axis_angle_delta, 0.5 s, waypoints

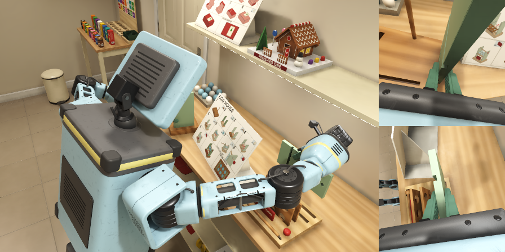R 641 -298 240, 8 57 -82, 99 -15 0, 14. L 541 389 89, 75 -33 -58, -41 -91 -1, 14. Base. Camera -251 -692 999, 52 63 -58, 78 -63 1

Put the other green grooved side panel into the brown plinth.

right position: -0.1 0.0 0.1; rotation: -1.00 -0.02 0.01 0.1; gripper: 0.0
left position: 0.1 0.0 0.1; rotation: 0.00 0.01 1.00 0.5; gripper: 3.0
base: 0.0 0.0 0.0
